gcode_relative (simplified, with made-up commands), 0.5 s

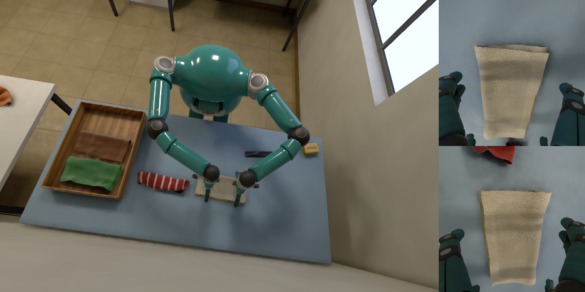R 544 68 55, -1 0 -100, -100 -1 1, 126, tips 0 -87 137, 12 85 139, -12 86 139. L 549 222 55, 1 -1 -100, 100 -1 1, 126, tips 0 87 138, 12 -86 139, -12 -85 139. Base. Camera 761 46 1117, -38 4 -92, -13 99 10

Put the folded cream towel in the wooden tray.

T1 G91 G1 X0.5 Y0.1 Z-36.3
T1 M100 (thumb) 0.0 -1.9 -0.6
T1 M100 (index) 0.0 3.3 -1.2
T1 M100 (middle) 0.0 2.7 -0.5
T2 G91 G1 X1.0 Y0.1 Z-36.2
T2 M100 (thumb) 0.0 0.3 0.0
T2 M100 (index) 0.0 0.7 0.3
T2 M100 (middle) 0.0 -0.6 0.2
